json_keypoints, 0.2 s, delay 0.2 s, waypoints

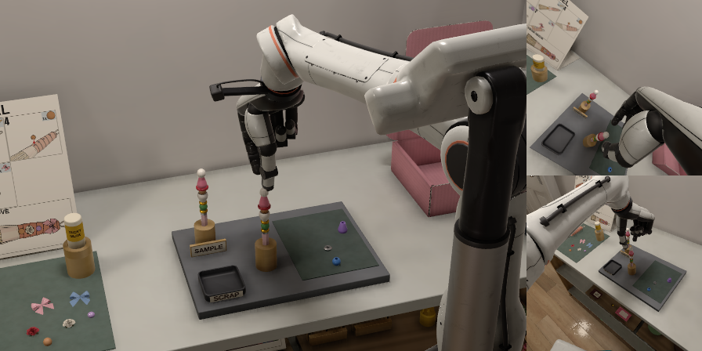R 576 -25 224, -11 2 -99, 94 -32 -11, 24, tips 21 34 176, 22 99 178, 9 62 104, -14 57 93, -30 55 84. Camera -509 717 1016, 70 -48 -52, -58 -82 -3
{"arm": {"points": [589.3, -27.9, 342.9, 555.3, -18.2, 226.1, 597.1, -32.6, 221.2], "thumb": [21.5, 34.4, 176.4], "index": [21.9, 98.6, 177.9], "middle": [8.9, 61.8, 104.1], "ring": [-14.3, 57.4, 92.9], "little": [-30.4, 55.4, 84.2]}}

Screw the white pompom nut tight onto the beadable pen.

{"arm": {"points": [589.3, -26.0, 330.6, 559.8, -24.1, 212.9, 595.9, -26.6, 209.4], "thumb": [21.0, 37.7, 175.8], "index": [21.4, 94.7, 177.3], "middle": [8.8, 61.9, 104.1], "ring": [-14.4, 57.5, 91.9], "little": [-29.4, 55.9, 83.1]}}
